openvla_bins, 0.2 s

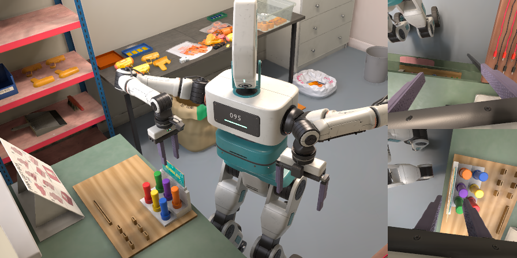R -92 115 1575, 8 80 59, -78 42 -46, 47. L 338 218 1295, 9 80 60, 79 31 -53, 128. Base. Camera 1259, -9 -80 -60

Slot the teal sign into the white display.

126 112 116 127 128 128 174 128 128 128 128 128 128 255 128 128 128
